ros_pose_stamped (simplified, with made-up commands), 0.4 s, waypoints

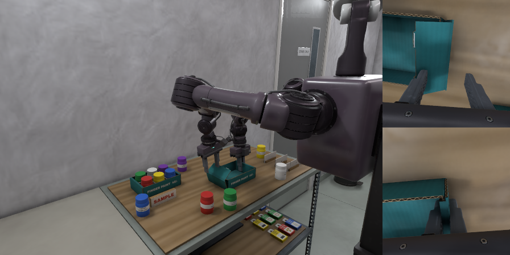R 520 -66 31, -13 -1 -99, 5 -100 0, 9. L 506 145 101, 0 -13 -99, -5 99 -13, 56. Base. Camera -253 769 553, 80 -54 -26, -57 -82 -2
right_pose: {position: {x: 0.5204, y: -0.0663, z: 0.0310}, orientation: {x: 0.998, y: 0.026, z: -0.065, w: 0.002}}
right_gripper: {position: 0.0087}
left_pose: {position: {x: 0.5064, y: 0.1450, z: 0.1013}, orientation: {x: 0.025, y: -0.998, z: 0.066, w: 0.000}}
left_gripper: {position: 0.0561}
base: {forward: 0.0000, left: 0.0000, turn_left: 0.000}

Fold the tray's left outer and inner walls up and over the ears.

right_pose: {position: {x: 0.5193, y: -0.0653, z: 0.0244}, orientation: {x: 0.997, y: 0.028, z: -0.069, w: 0.002}}
right_gripper: {position: 0.0000}
left_pose: {position: {x: 0.5077, y: 0.1310, z: 0.0840}, orientation: {x: 0.025, y: -0.986, z: 0.163, w: -0.004}}
left_gripper: {position: 0.0562}
base: {forward: 0.0000, left: -0.0001, turn_left: 0.000}
